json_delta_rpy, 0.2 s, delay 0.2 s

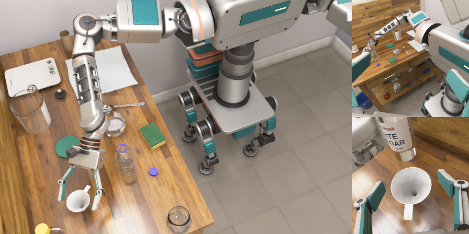R 485 -863 935, 63 -50 -59, -63 -78 -1, 106. L 400 71 1340, -45 -84 -31, -78 54 -32, 144. Camera 1026 -745 2018, -54 23 -81, 40 92 -1

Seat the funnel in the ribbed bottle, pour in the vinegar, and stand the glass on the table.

{"right": {"position": {"x": -0.1, "y": 0.0, "z": 0.0}, "grip": 0.46}}
